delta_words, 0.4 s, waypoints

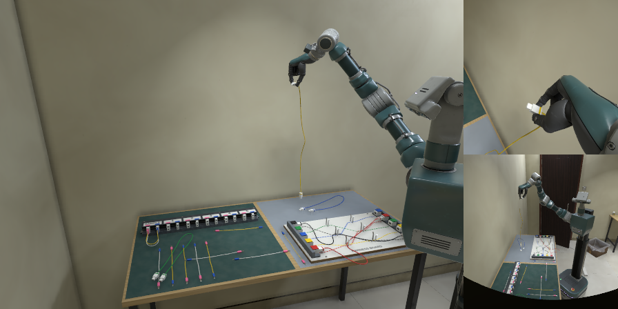R 274 75 1305, -10 96 25, -68 -25 69, 4, tips 14 32 124, 16 55 126, 6 45 63, -10 43 56, -22 42 51. Base. Camera 745, -1 29 96, 100 2 0

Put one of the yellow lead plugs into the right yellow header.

R left 75 down 7 near 78 tipaway 9 ccw 26 tipright 11 close 4t503521492i503481492m500500500r500500500l500500500 B500500500
